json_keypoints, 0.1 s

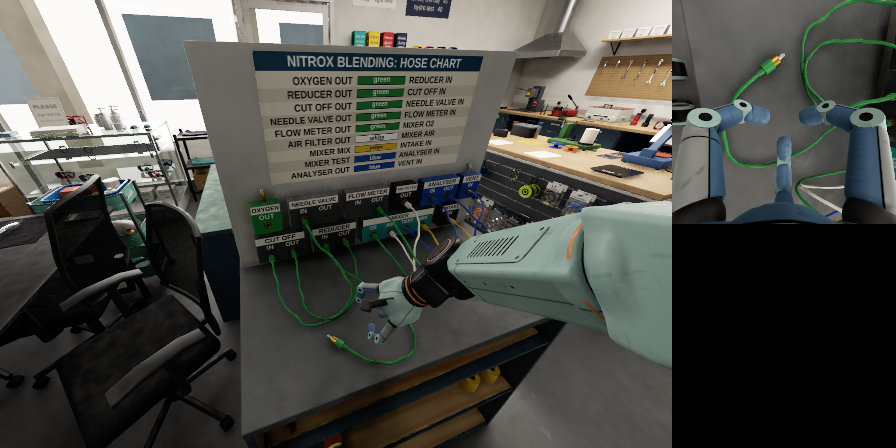R 389 -1 92, 41 32 -85, 86 -46 24, 36, tips 0 -26 133, 23 13 133, -22 13 132. Base. Head -17 32. Camera 68 183 562, 81 -25 -52, -30 -95 0
{"arm": {"points": [340.0, -39.1, 194.1, 365.1, 12.3, 84.9, 413.1, -13.6, 98.2], "thumb": [0.0, -25.8, 132.9], "index": [22.8, 13.4, 132.9], "middle": [-22.5, 13.0, 132.2]}, "base": [0.0, 0.0, 0.000], "head": [-0.303, 0.553]}

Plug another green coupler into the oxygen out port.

{"arm": {"points": [328.7, -14.1, 163.6, 352.9, 37.7, 54.4, 402.6, 15.5, 69.4], "thumb": [0.0, -26.1, 132.1], "index": [22.8, 13.1, 133.0], "middle": [-23.0, 13.2, 132.5]}, "base": [0.3, 0.0, 0.000]}
